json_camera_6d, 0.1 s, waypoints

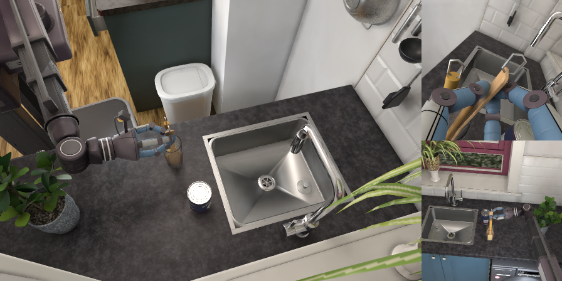R -113 -8 820, 91 -18 37, 32 88 -36, 0, tips 0 -10 147, 5 5 146, -5 5 145. Camera 1794, 1 -50 -87
{"arm": {"position": [-0.113, -0.008, 0.820], "rotation": [0.261, -0.447, -0.855, 0.324, 0.875, -0.359], "gripper": 0.000, "thumb": [0.000, -0.010, 0.147], "index": [0.005, 0.005, 0.146], "middle": [-0.005, 0.005, 0.145]}}

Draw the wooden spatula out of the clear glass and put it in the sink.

{"arm": {"position": [-0.113, -0.013, 0.811], "rotation": [0.261, -0.448, -0.855, 0.324, 0.875, -0.359], "gripper": 0.029, "thumb": [0.000, 0.016, 0.130], "index": [-0.023, -0.013, 0.121], "middle": [0.022, -0.013, 0.122]}}
